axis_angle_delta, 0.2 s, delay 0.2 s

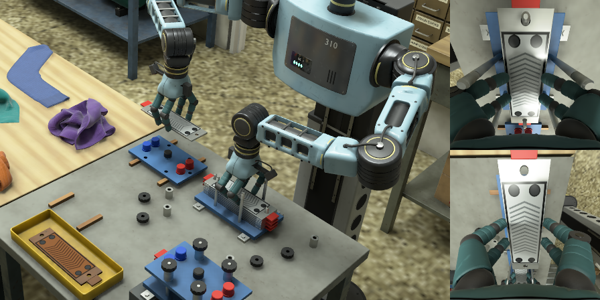R 371 -239 138, 0 1 -100, -100 0 0, 53, tips 19 -35 131, 19 35 131, -19 35 131, -19 -35 131. L 389 22 52, 0 0 -100, 100 0 0, 42, tips 19 29 114, 19 -29 114, -19 -29 114, -19 29 115. Base. Camera 1441 819 1125, -63 -52 -58, -68 73 9

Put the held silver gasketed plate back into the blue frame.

right position: 0.0 0.0 0.0; gripper: 3.8; thumb: 0.0 0.8 -0.1; index: 0.0 -1.4 -0.2; middle: 0.0 -1.4 -0.2; ring: 0.0 1.4 -0.2
left position: 0.1 -0.1 0.2; gripper: 5.1; thumb: 0.0 0.6 0.4; index: 0.0 -0.6 0.4; middle: 0.0 -0.6 0.4; ring: 0.0 0.6 0.4
base: 0.0 0.0 0.0
